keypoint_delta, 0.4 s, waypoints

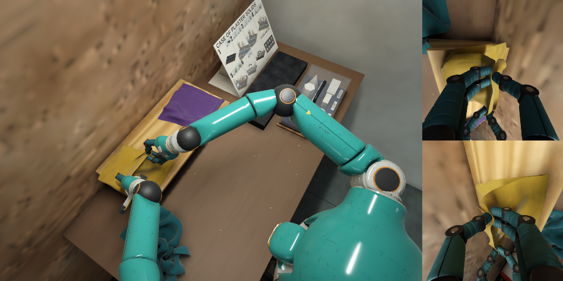R -244 880 473, -66 73 18, 60 66 -46, 0, tips 0 -9 143, 12 4 145, -12 4 146. L -310 878 366, -51 73 45, -68 -66 31, 0, tips 0 7 143, 12 -9 145, -12 -9 146. Base. Camera 1121, -3 86 51, 100 4 0

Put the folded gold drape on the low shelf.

R459532525494494497493495498t500519488i500485492m500482490 L464533522491493498491494499t500483490i500516492m500517492 B500500500
